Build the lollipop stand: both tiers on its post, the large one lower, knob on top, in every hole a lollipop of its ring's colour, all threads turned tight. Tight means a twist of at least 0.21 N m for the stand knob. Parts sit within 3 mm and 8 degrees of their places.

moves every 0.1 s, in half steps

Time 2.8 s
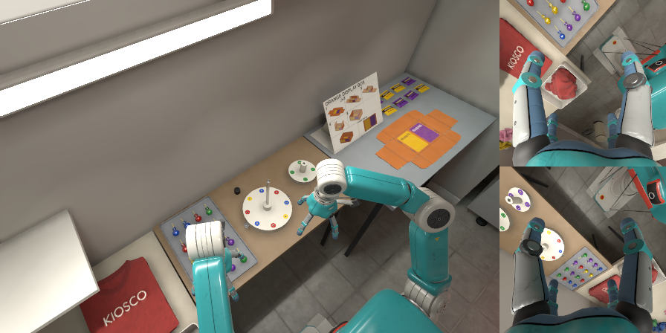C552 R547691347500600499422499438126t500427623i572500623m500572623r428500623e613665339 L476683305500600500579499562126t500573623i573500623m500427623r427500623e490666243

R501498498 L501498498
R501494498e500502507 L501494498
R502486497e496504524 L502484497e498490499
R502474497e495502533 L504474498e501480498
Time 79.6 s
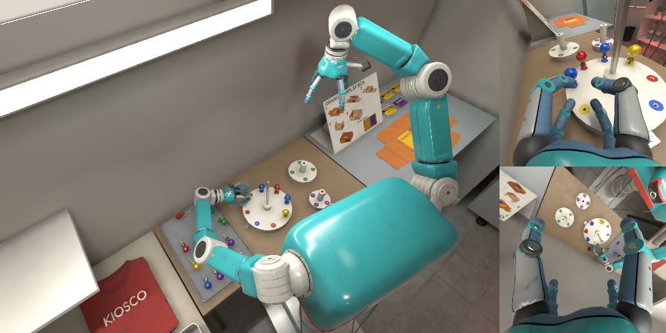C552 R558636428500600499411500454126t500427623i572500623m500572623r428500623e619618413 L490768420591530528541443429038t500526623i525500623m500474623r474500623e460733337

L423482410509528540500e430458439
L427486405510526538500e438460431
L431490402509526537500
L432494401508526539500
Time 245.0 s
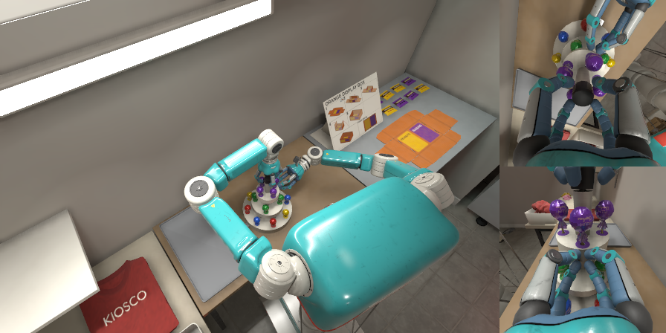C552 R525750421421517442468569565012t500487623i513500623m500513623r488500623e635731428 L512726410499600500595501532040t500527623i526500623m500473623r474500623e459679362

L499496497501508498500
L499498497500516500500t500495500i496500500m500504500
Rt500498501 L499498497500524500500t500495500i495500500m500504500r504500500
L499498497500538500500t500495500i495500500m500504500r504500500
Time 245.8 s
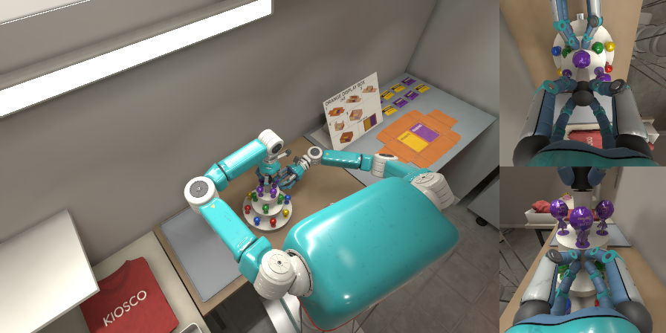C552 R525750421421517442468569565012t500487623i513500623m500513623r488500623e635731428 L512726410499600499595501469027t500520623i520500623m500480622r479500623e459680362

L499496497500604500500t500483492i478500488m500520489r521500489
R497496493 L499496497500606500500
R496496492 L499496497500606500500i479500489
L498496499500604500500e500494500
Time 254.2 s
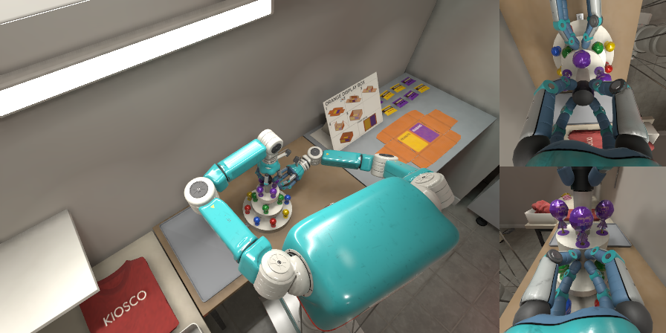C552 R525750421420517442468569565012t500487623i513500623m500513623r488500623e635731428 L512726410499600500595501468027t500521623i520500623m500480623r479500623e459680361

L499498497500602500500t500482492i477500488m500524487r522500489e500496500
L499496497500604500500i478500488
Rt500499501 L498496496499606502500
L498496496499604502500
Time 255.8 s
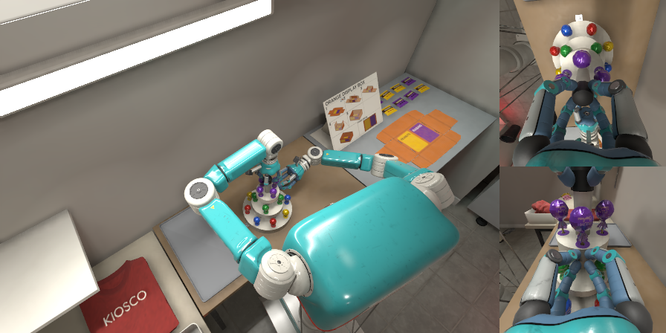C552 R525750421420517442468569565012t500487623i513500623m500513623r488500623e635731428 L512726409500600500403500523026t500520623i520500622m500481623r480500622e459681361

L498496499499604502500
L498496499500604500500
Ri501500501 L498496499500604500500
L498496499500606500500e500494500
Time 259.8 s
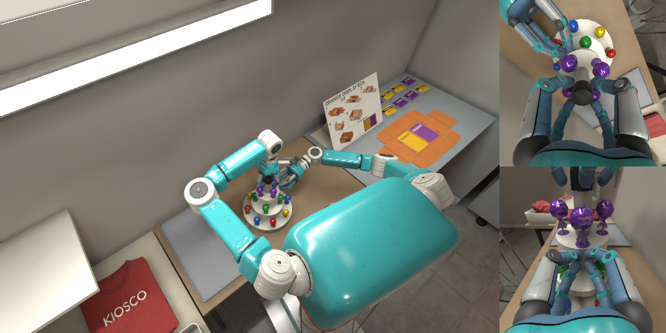C552 R525750421420518442468569565012t500487623i513500623m500513623r488500623e635732428 L512726409499600500578500437039t500526624i526500623m500473624r473500623e459681361

L499496497502392501500
Ri502500501 L499496497500394500500
Rt500499501 L499498497501398498500
L501498498501420498500
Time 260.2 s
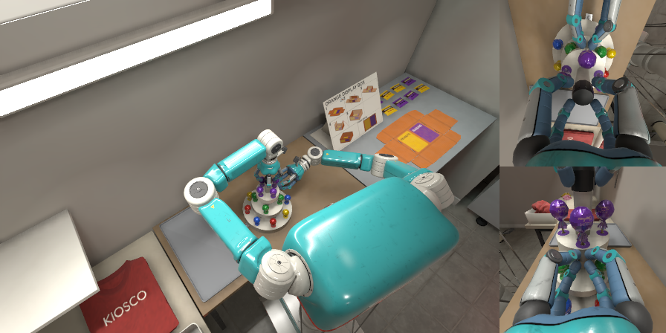C552 R525750421421517442468569565012t500487623i513500623m500513623r488500623e635731428 L512726409499600500600501509039t500526624i526500623m500473624r473500623e459680361

L499498497500446500500
L499498497500472500500
Ri501500501
hold
hold
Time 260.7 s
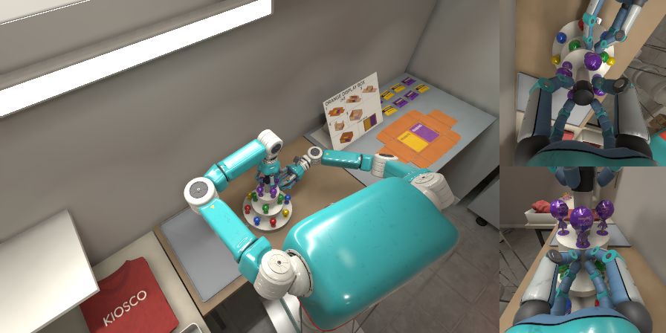C552 R525750421420517442468569565012t500487623i513500623m500513623r488500623e635731428 L512726409500600499596501526039t500526624i526500623m500473624r473500623e459680361

L498496499502506501500t500494499i495500500m500506499r504500500
L498496499502512501500
L499498497500522500500t500494500m500506500r504500500
L499498497500532500500t500499500i495500500m500505500r504500500
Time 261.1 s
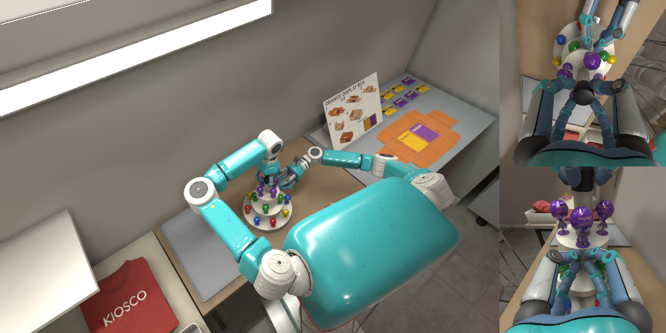C552 R525750421420517442468569565012t500487623i513500623m500513623r488500623e635731428 L512726410499600500598501517030t500522623i522500623m500478623r477500623e459680361

Rt500498501 L499498497500546500500t500501500i495500500m500504500r504500500
L499498497500560500500i495500500m500501500r504500500
L499498497497580501500t500494498i495500498m500506498r505500498e500496500
L501498496497598501500t500486494i484500492m500516492r514500493
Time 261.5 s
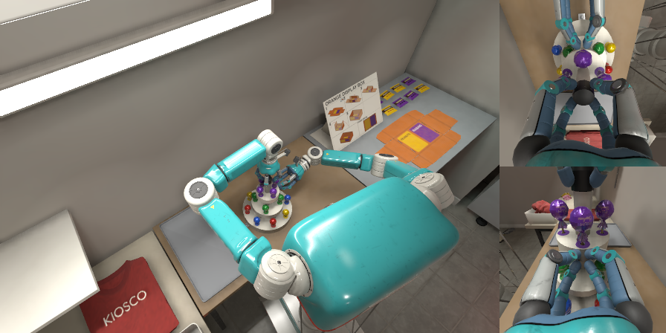C552 R525750421420517442468569565012t500487623i513500623m500513623r488500623e635731428 L512726410499600500596501472029t500523623i521500624m500480623r479500623e459680361

L501498496500606500500t500483493i479500488m500521489r520500490
L499496497500608500500t500485493
L499496497500608500500t500484492i477500487m500522487r520500489
L499496497500608500500t500482491i475500485m500525485r523500487
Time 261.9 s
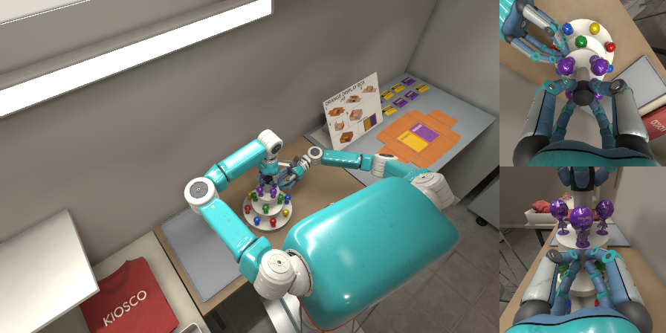C552 R525750421420517442468569565012t500487623i513500623m500513623r488500623e635731428 L512726410499600500547500412025t500520623i520500623m500482622r481500622e459681361

L499496497499608502500t500481490i474500484m500526484r524500486
L499496494499608502500t500480489i472500483r525500485
L498496496500610500500e500494500
L498496496498610499500i473500483m500527483
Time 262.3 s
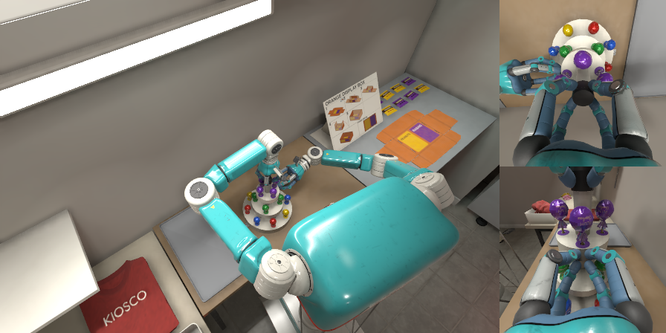C552 R525750421420517442468569565012t500487623i513500623m500513623r488500623e635731428 L512726410499600500468500405025t500520623i519500623m500482622r481500622e459681361

L498496496499608502500
L498496496499608502500
L498496496500608500500
R494496491 L498496496500602500500
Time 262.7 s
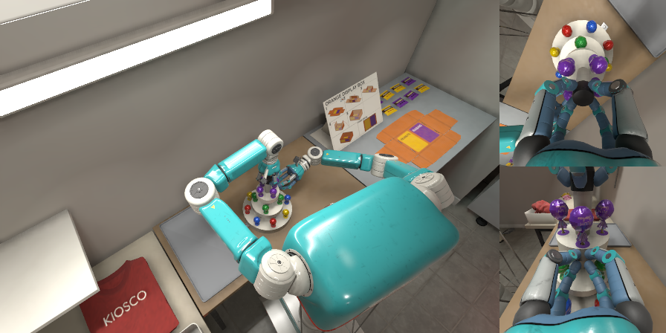C552 R525750421420517442468569565012t500487623i513500623m500513623r488500623e635731428 L512726410499600500414499450025t500520623i519500623m500482622r481500622e459681362

L497496498499580502500
L497496498499556502500
R496496492t500498500 L497496498500542500500
Ri501500500 L497496498500538500500
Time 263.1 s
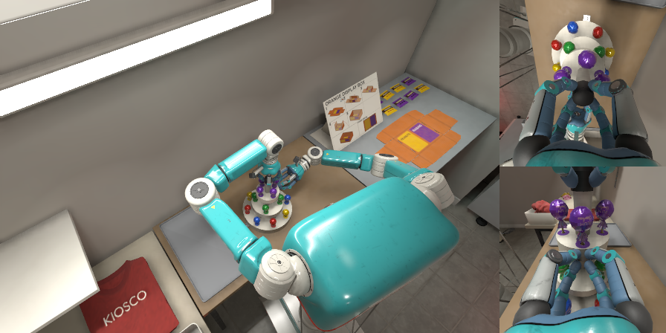C552 R525750421420518442468569565012t500487623i513500623m500513623r488500623e635731428 L512727409499600499400499506025t500520623i519500623m500482622r481500622e459682362

L497496498500536500500
R494496491 L497496498500534500500
Rt500499501 L497496498502534501500
Ri499500500m500499500r501500500 L497496498502536501500
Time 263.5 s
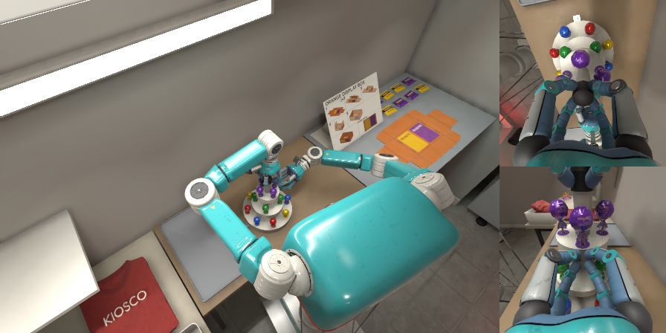C552 R525750421420518442468569565013t500487623i513500623m500513623r488500623e635731428 L512727409499600500405499532025t500520623i519500623m500482622r481500622e459682362

Rt500503499i494500498m500494498r506500498 L497496498500536500500
Rt500504498i492500496m500492496r508500496 L497496498500534500500
R494498494i494500497m500494497r506500497 L497496498500534500500i473499483r525499485e500492500
Rt500498502i504500502m500504502r496500502 L497496498500534500500i473499484r525499486
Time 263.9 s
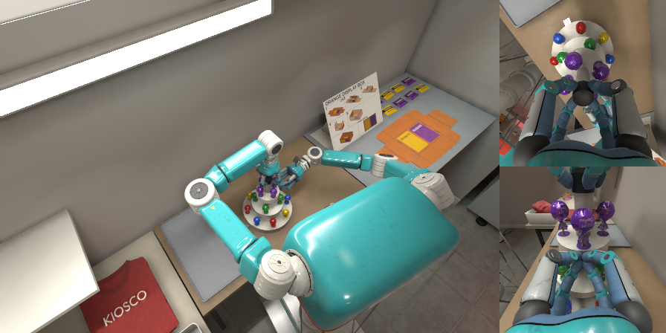C552 R525750421421517442468569565005t500489621i508500620m500508621r493500621e634731428 L512727409500600500418500557025t500520623i519500623m500482622r481500622e459681361

Rm500505502 L497496498500536500500i473499484m501527484r525499486
R494498494t500496503r495500502 L497494498500536500500i473499484m501527484r525499486
L497494498499534502500i473499483r525499485
R496498492 L497496498500534500500i473499483r525499485
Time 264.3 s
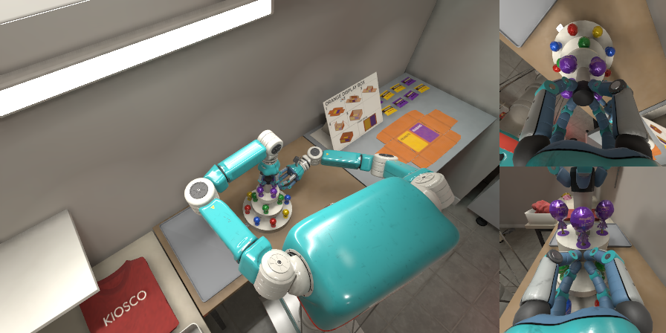C552 R525750421421518442468569565011t500489622i511500622m500512623r488500623e635731428 L512727409499600499435500576025t500520623i519500623m500482622r481500622e459681361

Rt500496502i503500501 L497496498502536501500i473498484r525498485
L498494499502536501500i473498484m501527484r525498486
Rt500496502 L498494499500534500500i474498484m501527483r525498485
L498496499500534500500i473498484m501527484r525498486
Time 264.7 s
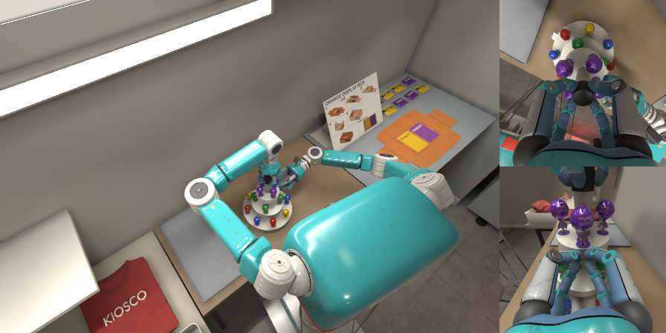C552 R525750421421518442468569565012t500488623i512500623m500513623r487500623e635731428 L512727409500600500458500591025t500520623i519500623m500482622r481500622e459682361

R494496494t500496502 L498496499500536500500i473498484m501527484r525498486
L498494499500536500500i473498484m501527484r525498486
Rt500496502i502500501 L498494499500536500500i473498484m501527484r525498486
L498496499500536500500i473498484m501527484r525498486
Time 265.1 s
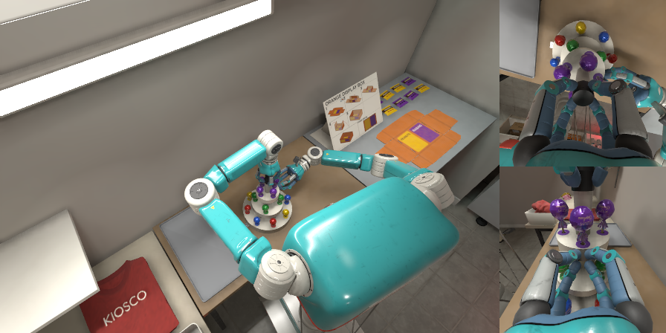C552 R525750421421518442468569565012t500488623i513500623m500513623r487500623e635731428 L512727409500600499484501599025t500520623i519500623m500482622r481500622e459682361

Rt500496502 L498496499502536501500i473498484m501527484r525498486
L498494499502534501500i473498484m501527484r525498486
L498494499500534500500i474498484m501527484r525498486
Ri502500501 L498496499500534500500i474498484m501527484r525498486
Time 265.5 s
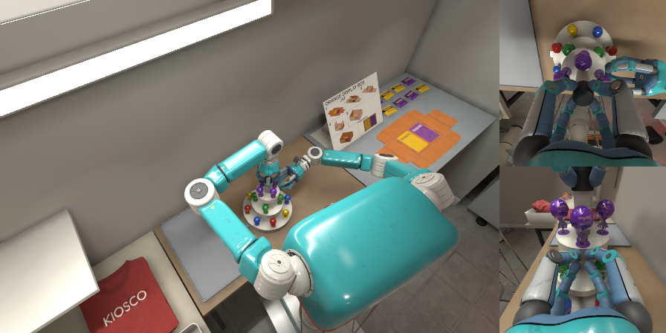C552 R525750421421518442468569565012t500487623i513500623m500513623r487500623e635731428 L512727409499600500510501599025t500520623i519500623m500482622r481500622e459682361

L498496499500522500500i474498484m501527484r525498486
Rt500495501 Lt500480489i474498484m501527484r525498486
Li474498484m501527484r525498486
Li474498484m501527484r525498486
Rt500496502 L498494499502502501500i474498484m501527484r525498486
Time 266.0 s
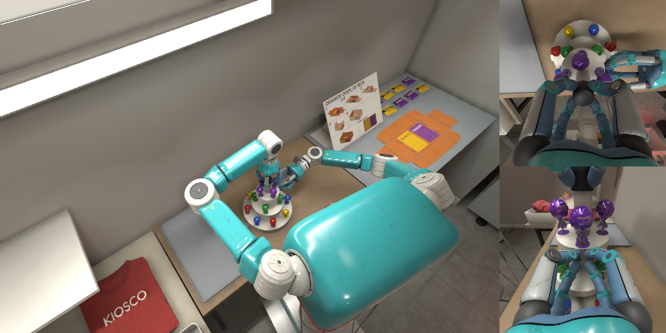C552 R525750421421518442468569565013t500486623i513500623m500513623r487500623e635731428 L512727409500600499520501598025t500520623i519500623m500482622r481500622e459682361

L498494499502516501500i474497484m501527483r525497485
Ri502500502 L498494499500530500500i474497484m501527483r525497485
L498494499500534500500i474497484m501527483r525497485
Rt500497502 L498494499500536500500i474497484m501527483r525497485
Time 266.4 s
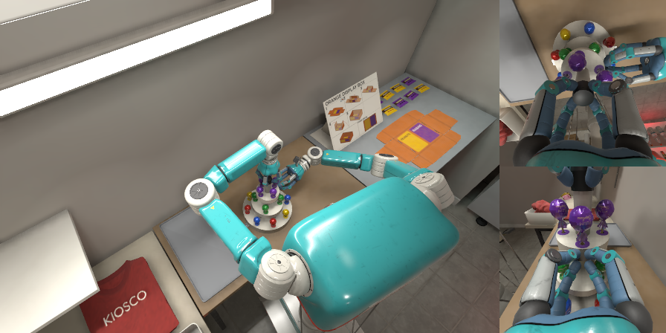C552 R525750421420518442468569565013t500486623i513500623m500513623r487500623e635731428 L512727409499600499536501593025t500520623i519500623m500482622r481500622e459682361

L498494499500538500500i474497484m501527483r525497485
L498494499500536500500i474497484m501527483r525497485
L499498497500492500500i474497484m501527483r525497485
Ri503500501 Li474497484m501527483r525497485
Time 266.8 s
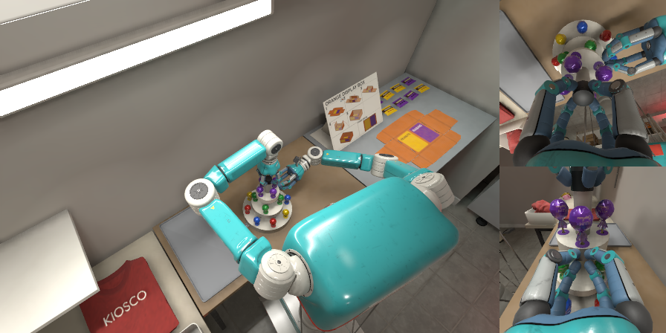C552 R525750421420518442468569565013t500486624i512500624m500513623r487500623e635731428 L512727409500600499549501587025t500520623i519500623m500482622r481500622e459682361

Rt500498501 Li474497485m501527484r524497486
Li474497484m501527483r524497486
Li474497484m501527483r524497486
Lt500485493i481498490m501520490r518498491
L499496497500496500500t500496498i494499498m500506498r506499498
R496496492 L499496497500490500500t500501500i501500500m500499500r499500500
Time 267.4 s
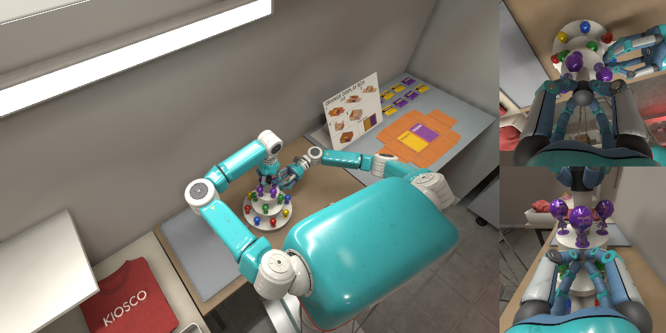C552 R525750421420518442468569565013t500486623i513500623m500513623r487500623e635731428 L512727409500600499545501589025t500520623i520500623m500481623r481500622e459682362

L499498497500478500500t500502500i502500500m500498500r498500500
Rt500498501i503500500 L499498497502462501500t500503500i503500500m500497500r497500500
L499498497502442501500t500504500i503500500m500496500r497500500
L499498497500428500500i503500500r497500500
